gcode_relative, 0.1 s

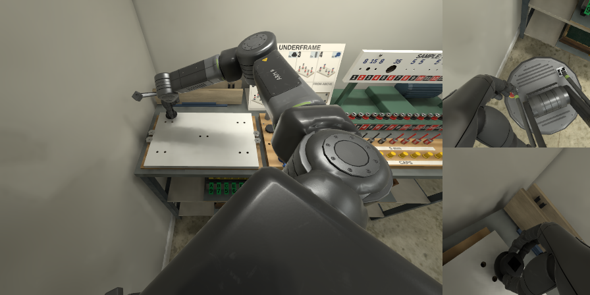R 609 -309 894, 1 0 -100, 90 -44 0, 29, tips 15 24 124, 25 68 125, 6 68 125, -10 43 56, -22 42 51. L 101 145 789, -61 -35 -71, -75 -2 66, 96, tips 15 12 123, 21 -106 124, 4 -106 125, -13 -107 122, -28 -104 102. Base. Head -46 54. Camera 47 -54 1420, 40 -42 -81, -72 -69 1

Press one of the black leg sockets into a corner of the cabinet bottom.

T1 G91 G1 X-1.1 Y4.4 Z-1.0 A0.5 B-0.1 C0.0 S14.6
